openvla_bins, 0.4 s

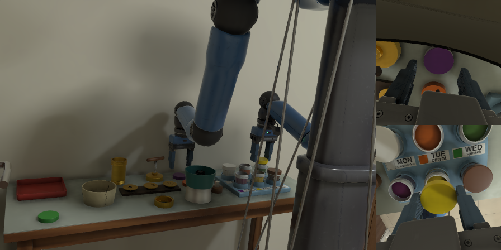R 281 127 1360, -10 97 22, 90 -1 44, 54. L -31 162 1425, -8 98 19, 90 -1 44, 66. Base. Camera 488, 8 -98 -19

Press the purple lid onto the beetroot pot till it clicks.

127 129 127 128 128 128 123 128 129 128 128 128 128 180 128 128 128
